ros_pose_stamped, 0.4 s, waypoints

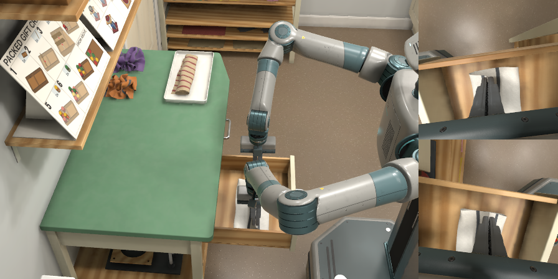R 548 -69 755, -4 0 -100, -100 -1 4, 2. L 548 165 739, -3 0 -100, 100 0 -3, 2. Base. Camera 587 1282 2195, 8 -72 -69, -100 -9 -2
right_pose: {position: {x: 0.5482, y: -0.0693, z: 0.7546}, orientation: {x: 0.710, y: -0.704, z: -0.012, w: 0.013}}
right_gripper: {position: 0.0018}
left_pose: {position: {x: 0.5481, y: 0.1653, z: 0.7394}, orientation: {x: -0.706, y: -0.708, z: 0.010, w: 0.013}}
left_gripper: {position: 0.0019}
base: {forward: 0.0000, left: 0.0000, turn_left: 0.000}

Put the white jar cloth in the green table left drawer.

right_pose: {position: {x: 0.5835, y: -0.0692, z: 0.7321}, orientation: {x: 0.707, y: -0.706, z: -0.032, w: 0.028}}
right_gripper: {position: 0.0000}
left_pose: {position: {x: 0.5808, y: 0.1657, z: 0.7211}, orientation: {x: -0.705, y: -0.708, z: 0.028, w: 0.031}}
left_gripper: {position: 0.0000}
base: {forward: 0.0002, left: -0.0001, turn_left: 0.000}
